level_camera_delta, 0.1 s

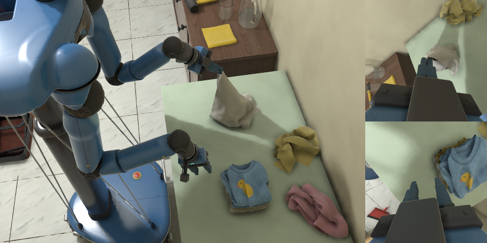R 15 1246 679, 33 94 5, 94 -33 -5, 40. L 87 1086 1022, 74 66 10, -40 56 -73, 2. Base. Camera 2172, -4 81 58, 100 5 0

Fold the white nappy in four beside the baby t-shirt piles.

R500500500 L474530495501502506499 B500500500
